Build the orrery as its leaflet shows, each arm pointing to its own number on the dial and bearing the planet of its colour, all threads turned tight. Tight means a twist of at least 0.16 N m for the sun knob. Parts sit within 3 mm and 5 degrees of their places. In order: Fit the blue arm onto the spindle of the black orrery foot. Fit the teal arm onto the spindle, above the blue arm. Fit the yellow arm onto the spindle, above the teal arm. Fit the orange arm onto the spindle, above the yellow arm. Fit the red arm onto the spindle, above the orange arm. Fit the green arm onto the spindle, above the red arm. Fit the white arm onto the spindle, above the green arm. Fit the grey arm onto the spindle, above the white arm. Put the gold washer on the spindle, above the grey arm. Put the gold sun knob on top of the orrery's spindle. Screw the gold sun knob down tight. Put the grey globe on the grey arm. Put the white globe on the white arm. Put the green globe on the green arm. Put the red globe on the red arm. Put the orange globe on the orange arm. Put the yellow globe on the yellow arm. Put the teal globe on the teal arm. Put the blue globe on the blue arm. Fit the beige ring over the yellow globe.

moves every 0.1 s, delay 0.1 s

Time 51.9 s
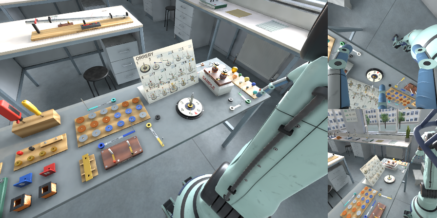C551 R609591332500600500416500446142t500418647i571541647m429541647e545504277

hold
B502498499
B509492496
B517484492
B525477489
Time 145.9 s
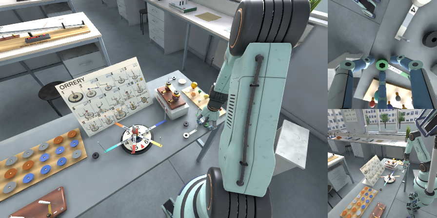C551 R560666356500600500457500590039t500473647i524514646m476514647e547525320

Rt500505500i496497500m505497500
Rt500505500i496497500m505497500
Rt500505500i496497500
Rt500505500i496498500m505497500
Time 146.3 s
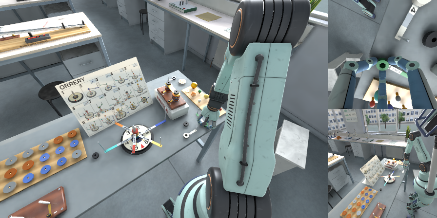C551 R560666356500600500457500590028t500478647i520511647m481511647e547525320

Rt500504498i495497498m506497497
Rt500511495i486492493m515491492
Rt500517490i478487486m523486485
Rt500518490i476486485m524486485
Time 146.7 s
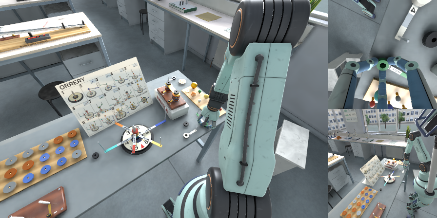C551 R560666356500600500456500590024t500480646i518511646m482510646e547525320

R500496500
R500491500i477487486m523487486
R500485500t500517492
R500481500
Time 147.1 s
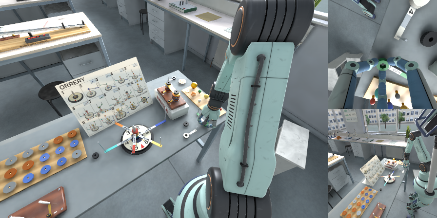C551 R560663356500600500457500590023t500481645i518511646m483510646e547523317

R500482500
R501485500
R501492500
R500498500m524488486
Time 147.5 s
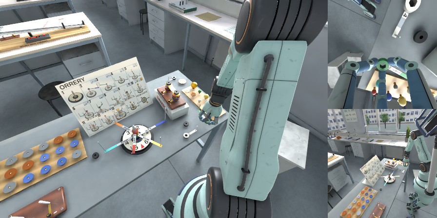C551 R560656356500600500456500590023t500481646i518511646m483509646e546519312

hold
hold
R498488499
R495476499500501500500
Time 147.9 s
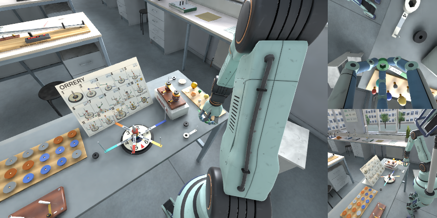C551 R560656355500600500457500590023t500481646i518510646m483510646e546519312

R486465496500502500500
R475459494500503500500
R463460492500504500500
R454466490500504500500
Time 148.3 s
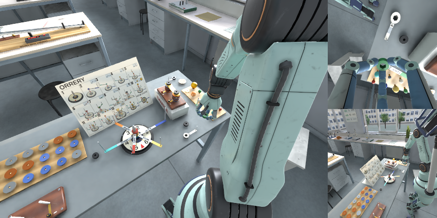C551 R551640354500600501460500592023t500481646i518510646m483510646e541512300

R449472488500505500500
R445477488499505501500
R443481488499504501500
R443484488500504501500
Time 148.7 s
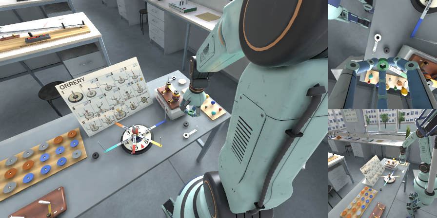C551 R529628349501600500466500594023t500481646i518510646m483510646e534507286

R441488487500505501500
R440490486500505502500
R440493487500505502500
R440495487500505502500
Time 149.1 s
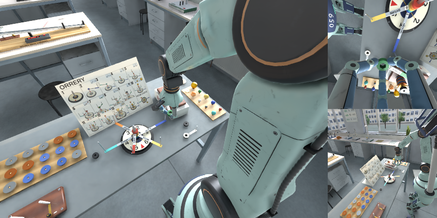C551 R500622342501600501474499597023t500481646i518510646m483510646e530506280

R440497487500506501500
R440500487500507501500
R443503487500508502500
R448506488500507502500
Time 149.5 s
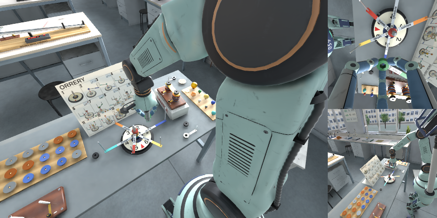C551 R475622336501600501484499599023t500481646i518510646m483510646e522508283

R461508491500506502500m524489486
R476510495499504501500
R488507498
hold
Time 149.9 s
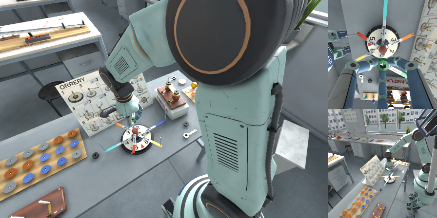C551 R463625334501600501490499599023t500481646i518510646m483510646e516511287

hold
R500500500500500501500
R500500500
R500502500
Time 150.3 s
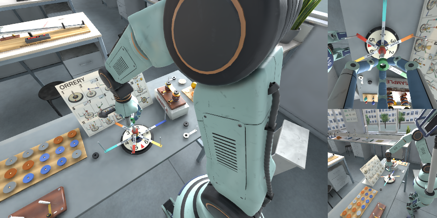C551 R463625334499600501490499599023t500481646i518510646m483510646e516511287

R501511500501501500500
R501521500
R500524500500501500500t500516492i476487485
R500523500
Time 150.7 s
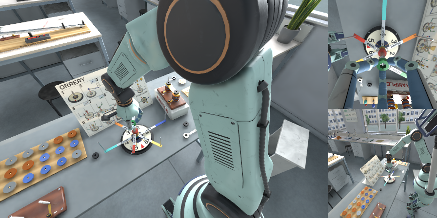C551 R463633334500600501491499600023t500481646i518510646m483510646e513512290

R500523500
R500523500
R500520500
R500515500
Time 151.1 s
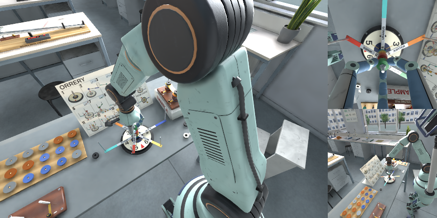C551 R463642334500600501492499600023t500481646i518511646m484511646e509515293

R500508500
R500503500m523486486
hold
hold
R500501500500498500500
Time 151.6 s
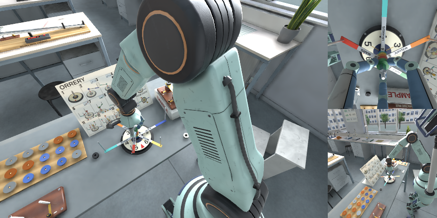C551 R463645334500600501492499600023t500481646i518511646m484511646e507517295

R500501500500497500500
hold
hold
Rt500513494i482490490m518489490
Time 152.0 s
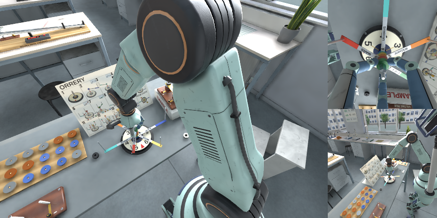C551 R463645334500600501489499599025t500480646i518511646m483511646e507517295

Rt500504498i493497497m506496497
Rt500499500i501500500m499500500
Rt500497500i503501500m497502500
Rt500495500i504502500m496502500
Rt500492500i506503500m493503500
hold
Ri503502500m496501500
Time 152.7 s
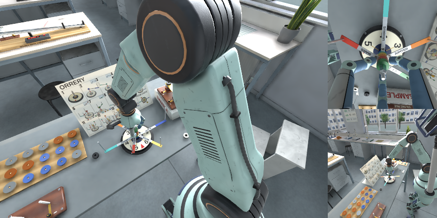C551 R463645334500600501489499599037t500473646i523513646m477514646e507517295

R500498500m499500500
R500489500
R501479500m499500500
R503469500
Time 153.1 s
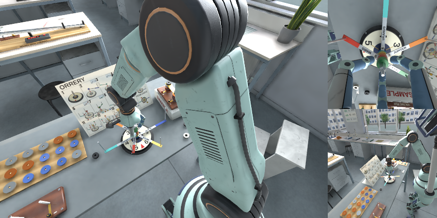C551 R463641334500600501489499599041t500471646i525515646m475514646e508516294

R508464501500502500500
R522471502500506500500
R536483502499510500500
R546496503499513500500
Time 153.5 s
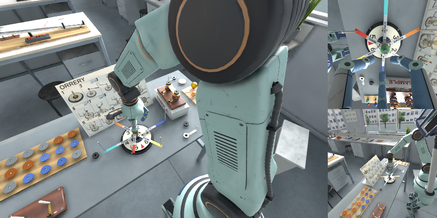C551 R470628334499600502495498600042t500471646i525515646m474514646e517510287

R552508503499515499500
R553516503500516499500
R552519503500516499500
R552523503500517499500
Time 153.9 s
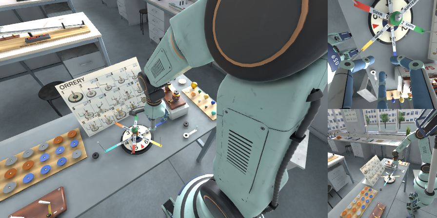C551 R496633336499600500521500598042t500471646i525515646m474514646e527507284

R550526503500518499500
R549528503500519499500
R547529503500518499500
R543529503500516499500
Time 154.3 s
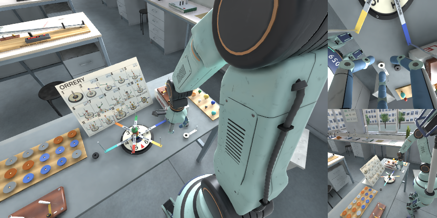C551 R517645337499600500547500588042t500471646i525515646m474514646e529509291

R538529502500515499500
R526524502500511499500
R515519501500506499500
R507511500
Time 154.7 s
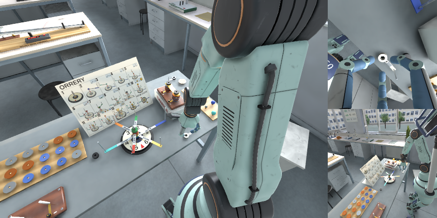C551 R528655338500600499561501579042t500471646i525515646m474514646e531512300

R502503500501501500500
R500500500
hold
R500501500
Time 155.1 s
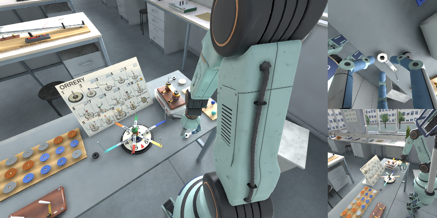C551 R530656338500600500562500579042t500471646i525515646m474514646e531514303

R500507500
R500514500
R500518500
R500518500
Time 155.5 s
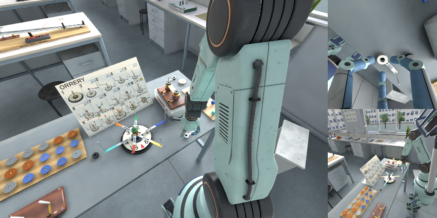C551 R530661338500600500562500579042t500471646i525515646m474514646e531516306

R500515500
R500510500
R500505500
hold
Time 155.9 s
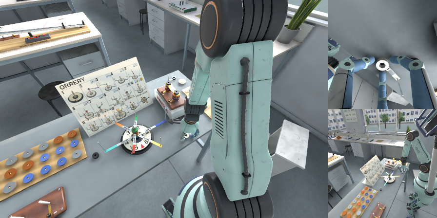C551 R530666338500600500562500579042t500471646i525515646m474514646e530520312

Rt500500501i501500501
Rt500503501i497498501m504499501
Rt500504501
Rt500505500i496497500m504498500
Rt500506500i495497500m505497500
Rt500506500i495497500m505497500
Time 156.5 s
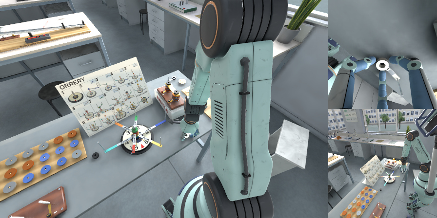C551 R530666338500600500562500579036t500474647i523513647m477514647e530520312

Rt500506500i495497500m505497500
Rt500506500i495497500m505497500
Rt500504498i495497498m505497498
Rt500511495i486492493m514492493
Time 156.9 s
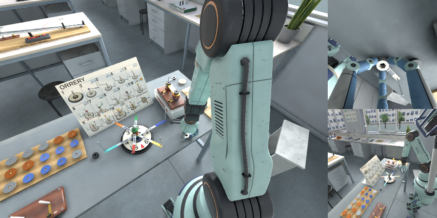C551 R530666338500600500562500579027t500480647i519511647m480511647e530520312

Rt500517491i478487486m523487486
Rt500519490i475486485m525486485
R500497500i476487485
R500491500
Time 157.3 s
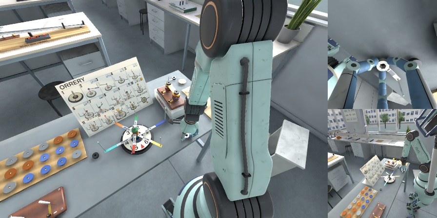C551 R530666338500600500562500579023t500482646i518509646m482510646e530520312

R500485500
R500482500
R500482500
R500485500
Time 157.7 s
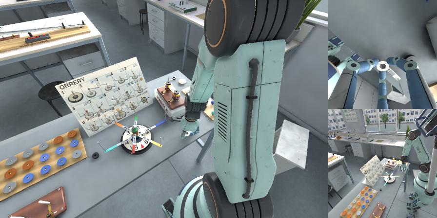C551 R530660338500600500562500579023t500482646i518509646m482511646e531516307

R500492500
R500498500
hold
Ri475489485
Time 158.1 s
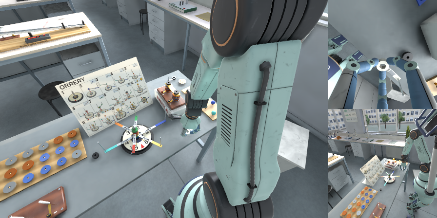C551 R530656338500600500562500579023t500482646i518509646m482511646e531514303

R500498500
R499488500500499499500
R496476499500495499500
R489463499499484500500
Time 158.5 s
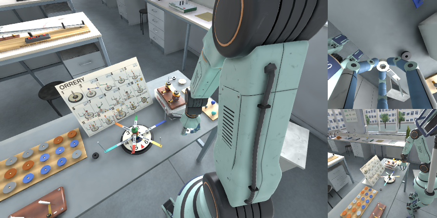C551 R529653337500600500560500580023t500482646i517510646m481510646e531513300

R481455499499472500500
R474457499500462500500
R469464499499456500500t500517491m525487485
R468472499498454500500
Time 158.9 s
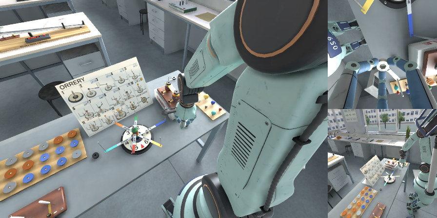C551 R520635337500600501518499598023t500482646i517510646m481510646e532506283

R468477499499454501500
R467481499499453501500
R467484498499454500500
R466486499499454501500
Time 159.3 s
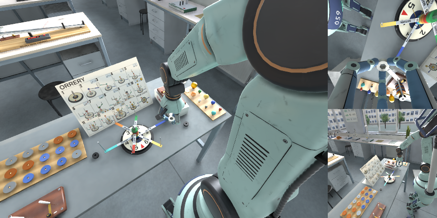C551 R506625337500600500450501586023t500482646i517510646m481510646e532505277

R467489499499455501500
R467491499499454501500
R466492499500454501500m525488485
R466495498500454501500
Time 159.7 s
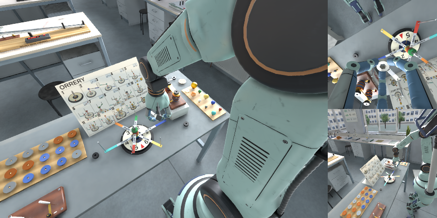C551 R489620336500600499403500525023t500482646i517510646m481511646e529505278

R466497498499454501500
R465499499499454501500
R465502499500454501500
R467506498500457501500
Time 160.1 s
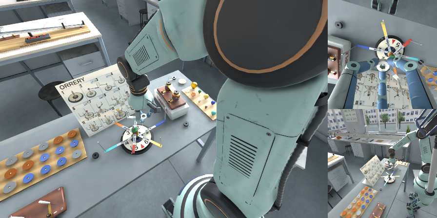C551 R475619335500600499407500464023t500482646i517510646m482511646e524507282

R470510498499461501500
R478514499500472501500
R487516500500483501500
R495510500500492501500
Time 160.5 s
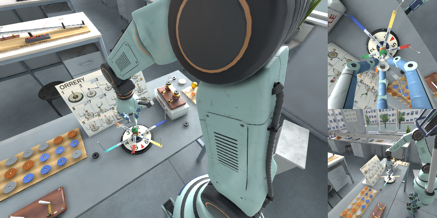C551 R464624335500600498436499423023t500482646i517510646m482511646e517510287

hold
hold
R500500499
hold
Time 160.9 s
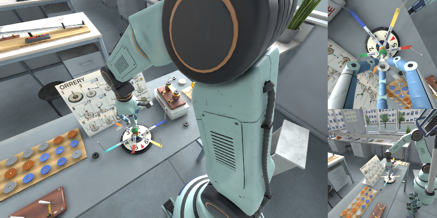C551 R463626334499600498439498421023t500482646i517510646m482511646e515511288

R500505500
R500514500499499501500t500516492i475489485m526488485
R500520500
R500521500
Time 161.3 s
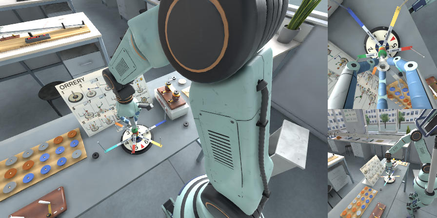C551 R463630334499600498440497420023t500482646i517510646m482511646e514512289

R500520500
R500519500
R500517500
R500514500
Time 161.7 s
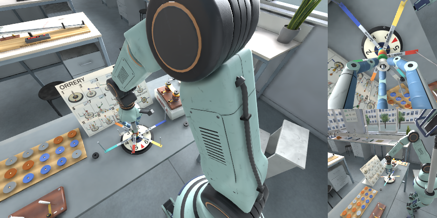C551 R463639334499600497440497420023t500482646i517510646m482511646e510515293

R500510500
hold
hold
R499502500
hold
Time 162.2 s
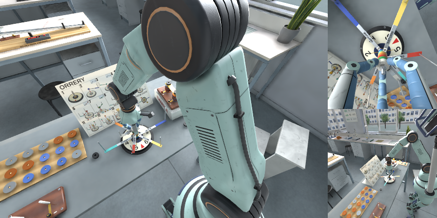C551 R463642334499600498440497420023t500482646i517510646m482511646e508516295

Rt500508497i486494494m514494494
Rt500501500i499500500m500500501
Rt500498500i502501500m498501500
Rt500496500i503502500m497502500
Rt500492499i506503499m494504499
Rt500491500i506503500m494503500
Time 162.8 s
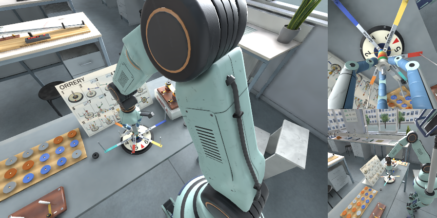C551 R463642334499600498440497420032t500477646i521512647m479513647e508516295

Rt500494500i504502500m497501500
Rm499500500
R500494500
R500484500
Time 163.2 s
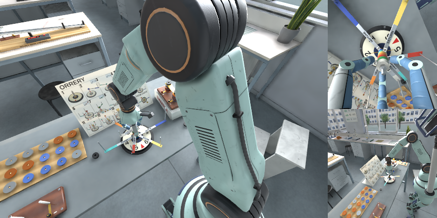C551 R463642334499600498440497420041t500471646i525514646m475514647e508516295

R501474500t500500501
R501464500
R500464500
R500473500
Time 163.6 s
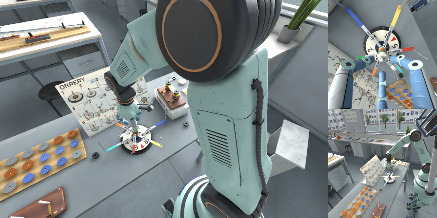C551 R463629334498600498440497420041t500471647i525514646m475514646e513512290

R500484500
R500493500
hold
hold
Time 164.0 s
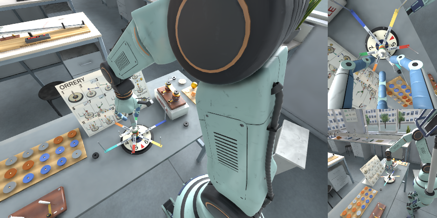C551 R463623334499600498440497420041t500471647i525514646m475514646e517510287

hold
B502497500
B504491500
B507484501
B509479501
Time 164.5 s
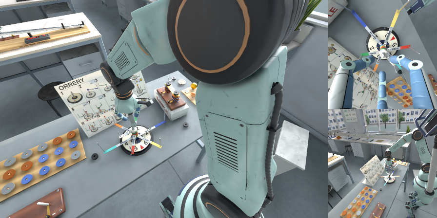C551 R464623335499600498440497420041t500471647i525514646m475514646e517510287

B512474501
B513470501
B514468501
B515466501
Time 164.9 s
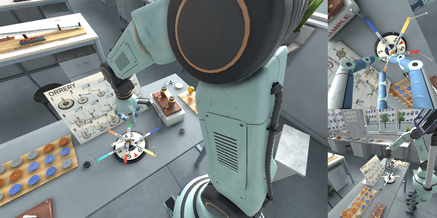C551 R463623334499600498440497420041t500471647i525514646m475514646e516510285

B516466501
B515467501
B514468501
B513471501
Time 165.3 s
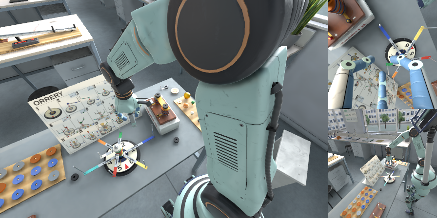C551 R463623334499600498440497420041t500471647i525514646m475514646e516510285

B511476500
B509480500
B506485501
B503491501
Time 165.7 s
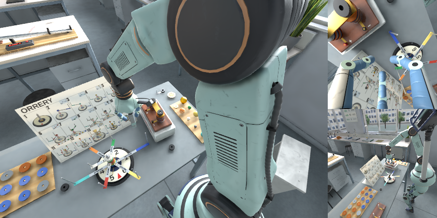C551 R463623334499600497440497420041t500471647i525514646m475514646e516510286

hold
hold
hold
hold
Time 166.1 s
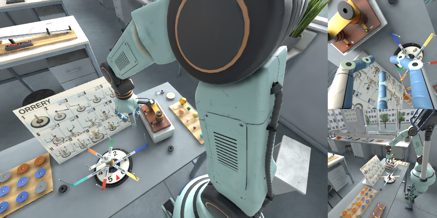C551 R463623334499600498440497420041t500471647i525514646m475514646e517510287

hold
R504495509500508500500t500499500m499500500
R507491519500517500500
R511492532500527499500
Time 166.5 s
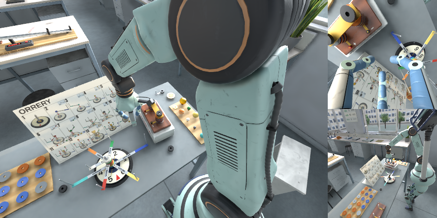C551 R465621338498600498430497428042t500471647i525514646m475514647e517510288

R515496544500536499500
R518499550500542499500
R520502554500545499500
R520504555501544499500
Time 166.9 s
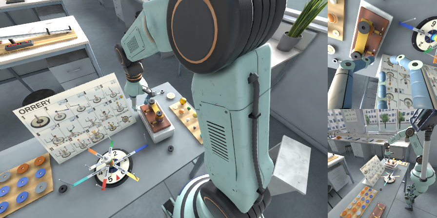C551 R471620356498600497404498473042t500470647i525514646m474514647e516513295

R520506555501544499500
R520509555501544499500
R520512556501544499500
R520514556501543499500
